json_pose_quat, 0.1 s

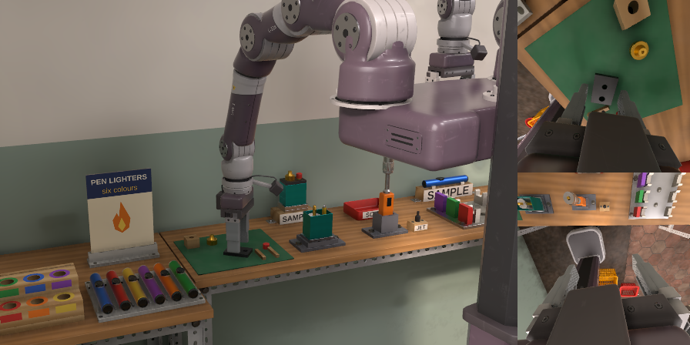R 294 -251 1126, 0 0 -100, 0 -100 0, 94. L 490 184 831, 0 0 -100, 66 -75 0, 53. Base. Camera -730 900 1408, 81 -51 -28, -54 -84 0
{"right": {"position": [0.294, -0.251, 1.126], "rotation": [0.000, 1.000, 0.000, -0.001], "gripper": 0.094}, "left": {"position": [0.490, 0.184, 0.831], "rotation": [0.001, -0.935, -0.355, 0.000], "gripper": 0.053}, "base": [0.000, 0.000, 0.000]}

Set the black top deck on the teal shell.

{"right": {"rotation": [0.000, 1.000, 0.000, -0.002]}, "left": {"position": [0.490, 0.183, 0.821], "rotation": [0.001, -0.935, -0.355, -0.001]}}
